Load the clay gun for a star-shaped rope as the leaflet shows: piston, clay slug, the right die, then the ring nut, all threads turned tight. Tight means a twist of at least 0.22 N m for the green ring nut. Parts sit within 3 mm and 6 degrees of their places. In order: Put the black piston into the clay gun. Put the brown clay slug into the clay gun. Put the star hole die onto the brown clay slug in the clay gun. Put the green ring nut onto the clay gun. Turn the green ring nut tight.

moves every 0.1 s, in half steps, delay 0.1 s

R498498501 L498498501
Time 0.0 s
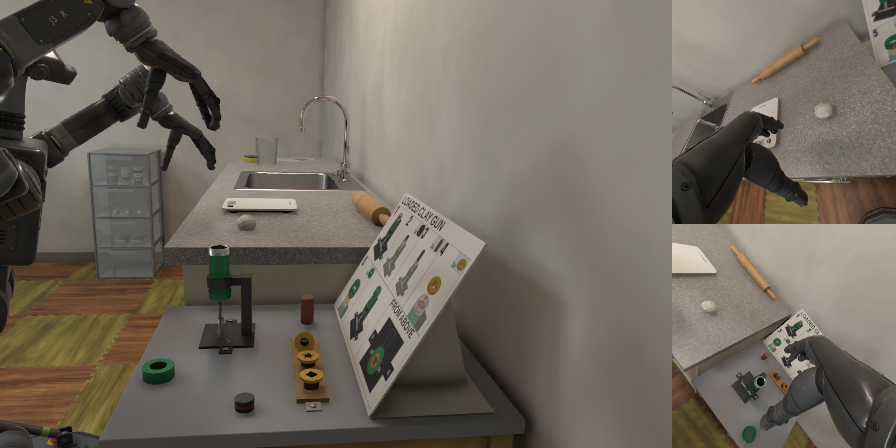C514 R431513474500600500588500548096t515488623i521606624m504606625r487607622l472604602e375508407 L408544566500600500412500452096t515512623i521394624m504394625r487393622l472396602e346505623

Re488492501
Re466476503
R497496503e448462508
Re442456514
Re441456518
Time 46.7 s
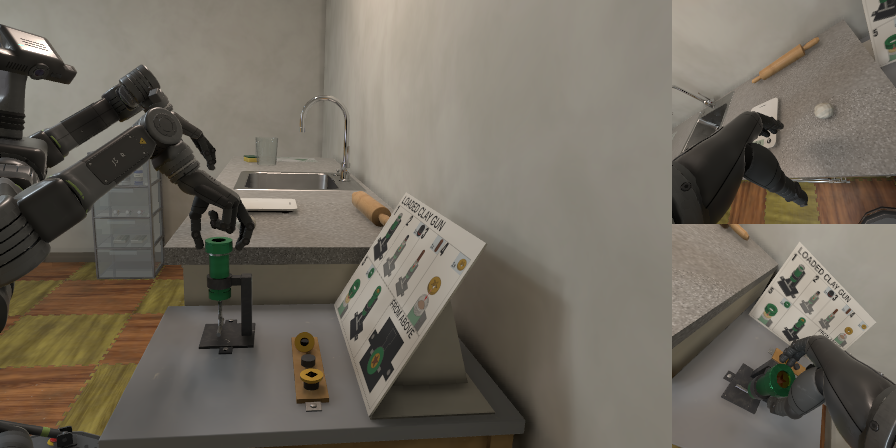C514 R449567473500600500595500532056t515511624i524582625m506582625r490541563l479539558e392557404 L408544566500600500412500452096t515512623i521394624m504394625r487393622l472396602e346505623

R496498499500392500500r500500502
R496498499500392500500
R496498501500392500500
R496496501500392500500
R498496499500392500500e516366504
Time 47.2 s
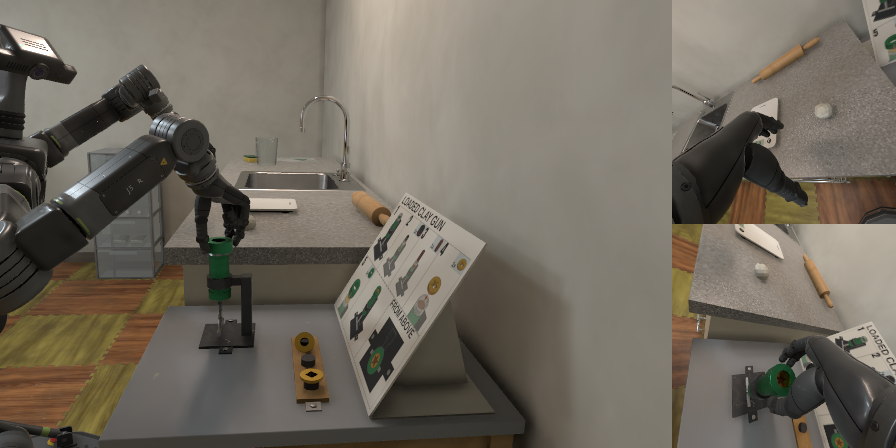C514 R448567473499600500530500595056t515511624i524582625m506582625r490541565l478539559e393551405 L408544566500600500412500452096t515512623i521394624m504394625r487393622l472396602e346505623

R498496499499394498500
R496498501502392499500
R498496501502392499500
R499496502500392500500
R499496502500400500500
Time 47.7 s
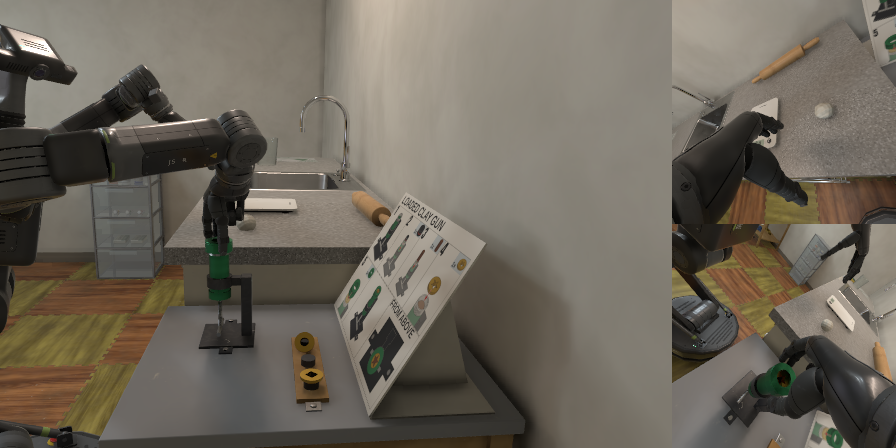C514 R448567472500600500441500581056t515511624i524582625m506582625r490541565l478539559e402521417 L408544566500600500412500452096t515512623i521394624m504394625r487393622l472396602e346505623

R497496503501432502500
R496498501
hold
hold
hold
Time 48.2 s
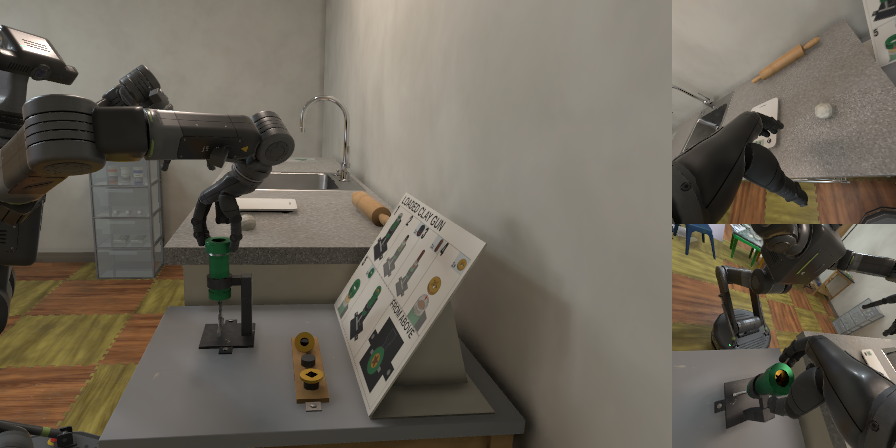C514 R448567472500600500415500552056t515511624i524582625m506582625r490541565l478539559e407517423 L408544566500600500412500452096t515512623i521394624m504394625r487393622l472396602e346505623

hold
Rt500503500i500497500m500498500
R498496499499502498500t500505500i500495500m500495500
Ri500495500
R496498499500506500500t500504500i500495500m500495500
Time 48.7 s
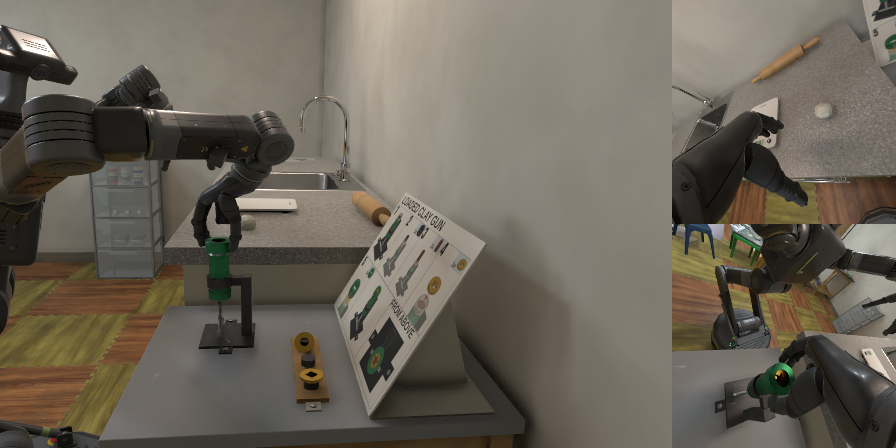C514 R448567472500600500415500553049t515514624i524579625m506579625r490541565l478539559e407517423 L408544566500600500412500452096t515512623i521394624m504394625r487393622l472396602e346505623

R496498501500512500500t500504500i500495500m500496500
R496498501500526500500t500499500m500496500
R496498501499558498500t501500500i499500500m501500500
R498498501501590498500t501507499i499498500m500498499
R498498501502608499500t501514498i499495499m500495498r500500497l501500498
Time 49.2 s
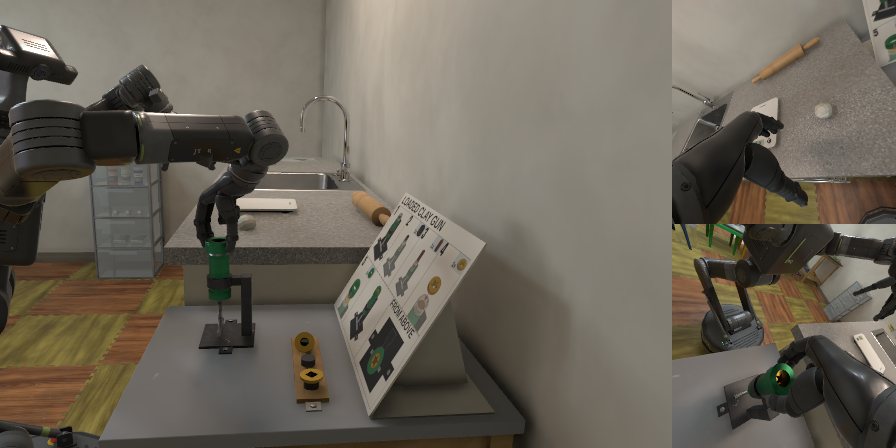C514 R448567472500600499434501575046t515515624i524575625m506576625r490541565l478539559e401523414 L408544566500600500412500452096t515512623i521394624m504394625r487393622l472396602e346505623

R498498501502612499500t501518497i499492499m499491498
R499498502500614500500i499491499l501501497
R499498504500614500500i499490499m500489498r500500497e480660479
R502498506502614499500l501500498
R501498502500616500500t501517497m500491498r500500497l500500498
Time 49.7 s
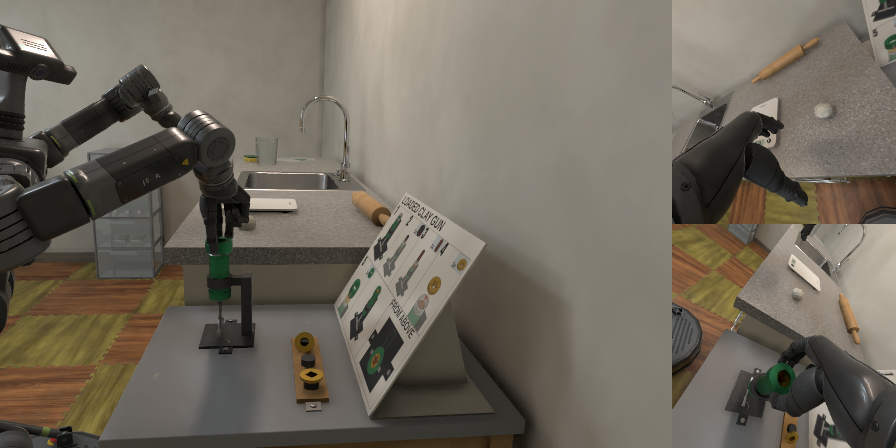C514 R448567472500600500525500597042t515517624i524574625m506575625r490541562l479540556e392556405 L408543566500600500412500452096t515512623i521394624m504394625r487393622l472396602e346505623

R501498502500616500500r500500497l500500498
R500498500500614500500
R500498500500614500500i499493499m500493498r500501497l500501498
R500498500498614501500
R500498500498614501500
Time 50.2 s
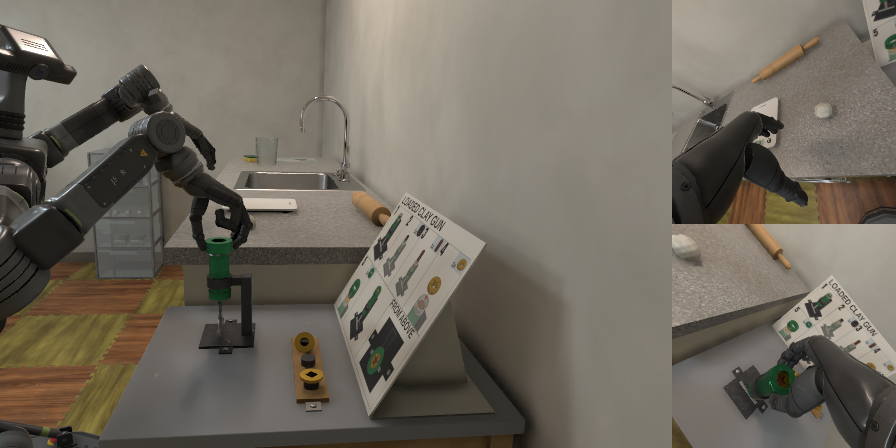C514 R448567473500600501595500532042t514516624i524573626m506575625r491541558l479540553e392554404 L408544566500600500412500452096t515512623i521394624m504394625r487393622l472396602e346505623

R500498500498612499500t503518497i499493498r499501499l500501498
R500498500499614498500e528328549
R500498500500614500500
R501498502500614500500e533352593
R500498500500608500500e520358606
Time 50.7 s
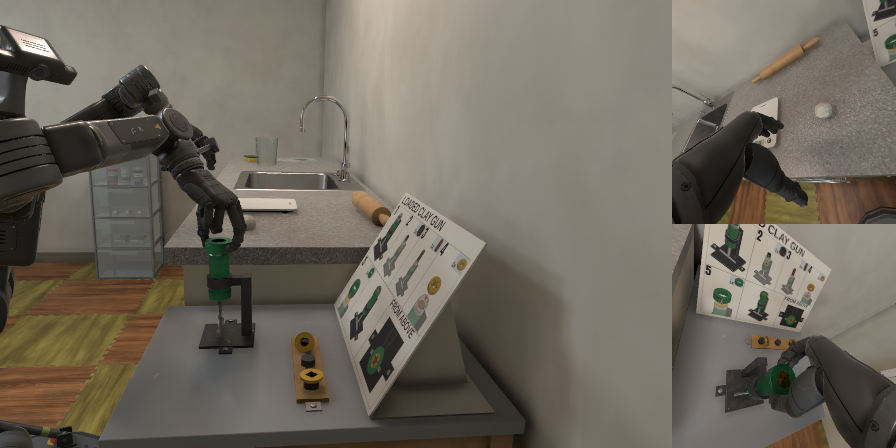C514 R449567472500600500585500447042t514517624i524573625m507575625r490542556l478542551e397521412 L408544566500600500412500452096t515512623i521394624m504394625r487393622l472396602e346505623

R498496501499570498500
R498496501499530498500e501460535
R498496501502506499500
hold
hold
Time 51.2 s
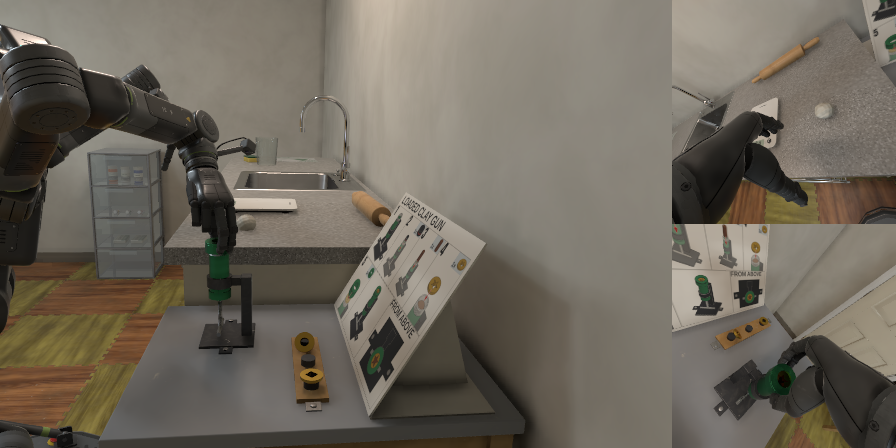C514 R449567472501600500548500412042t514517624i524574625m507575625r490542556l478542551e400502427 L408544566500600500412500452096t515512623i521394624m504394625r487393622l472396602e346505623

Rt502509499i499496499m500496499
R498496501500498500500t499500500i500499500m500499500
R498496501500492500500t500499500i500501500m500501500
R499498502500484500500t500499500i500502500m500502500
R499498502500466500500t500499500i500503500m500503500
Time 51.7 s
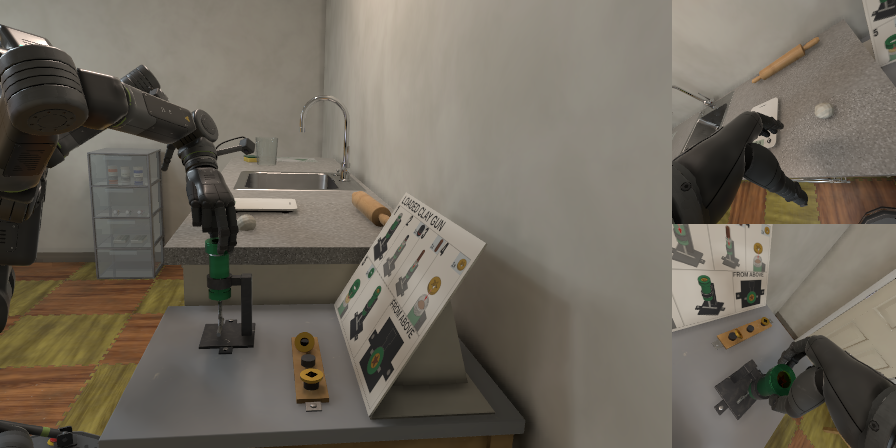C514 R449567472500600500552500415046t514515624i524575625m506577625r490542556l478542551e399503426 L408544566500600500412500452096t515512623i521394624m504394625r487393622l472396602e346505623

R496498501500446500500t500498500i500503500m500503500
R496498499500422500500t500496500i500505500m500504500r500499502l500499503
R496498499500406500500t501496500r500498506
R496498501500404500500t501498500i500504500l501498506
R497498503498408499500t501500500
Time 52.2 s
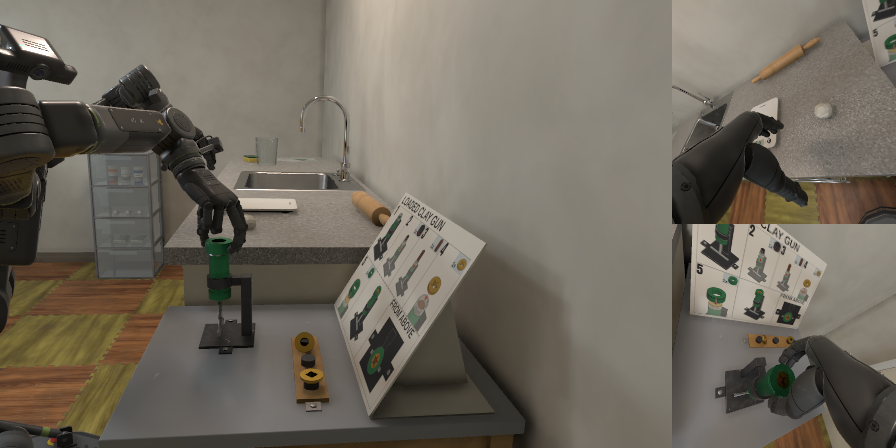C514 R449567472500600501594501466055t515511624i524581625m507581625r490540561l478540554e392523408 L408543566500600500412500452096t515512623i521394624m504394625r487393622l472396602e346505623

R497498505498412499500r500500502l500500503e512702474
R497498505498414501500r500500502l500500502e516698500
R496500501498414501500r500500502l500500502
R496498499498406501500r500500502
R496498499498398501500r500500502
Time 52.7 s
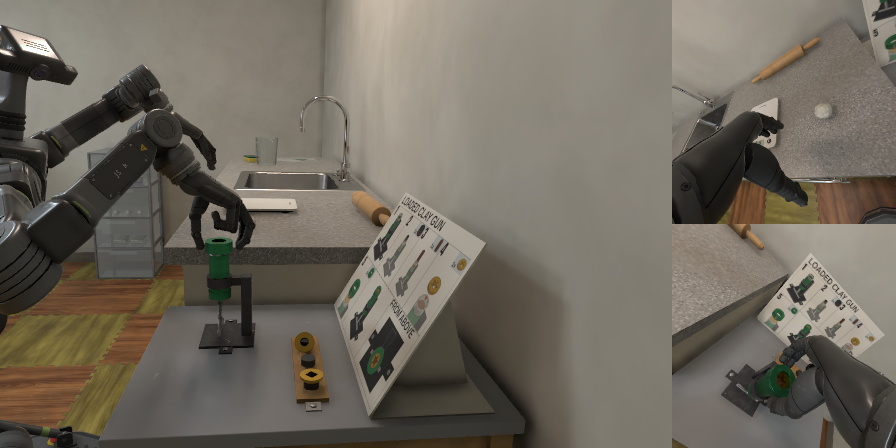C514 R448567473500600500591500541055t515512624i524582625m507582625r490540564l478539559e394564407 L408544566500600500412500452096t515512623i521394624m504394625r487393622l472396602e346505623

R496498499500394500500l501500501
R496498501500392500500
R496498501500394500500e516478504
R498496499499398498500
R498496499501410498500
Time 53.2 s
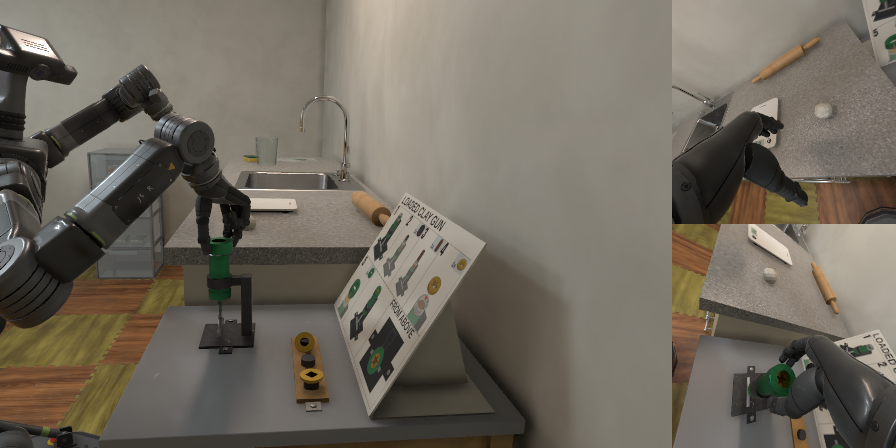C514 R448567473499600500531501595055t515512624i524582625m507582625r490540566l479539559e396565409 L408544566500600500412500452096t515512623i521394624m504394625r487393622l472396602e346505623

R498496499502424499500
R496498499500432500500
R498498501500438500500e550520547
R498498501500442500500e542508540
R498498501498446501500e533492530
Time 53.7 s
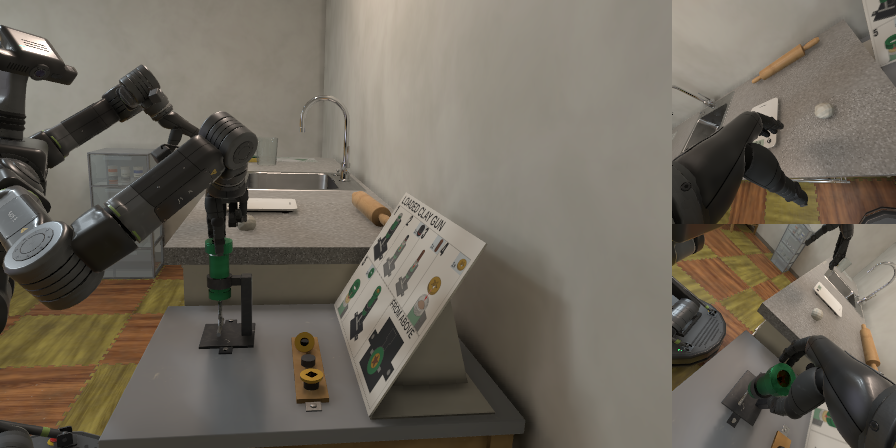C514 R448567472500600501464499593055t515512624i524582625m507582625r490540566l479539559e407561417 L408544566500600500412500452096t515512623i521394624m504394625r487393622l472396602e346505623

R496498501498448499500e527480524
R496496501499454498500e518464512
R496496501500458500500e506452500
R496498499500464500500e503446497
R498498499500464500500e504446501
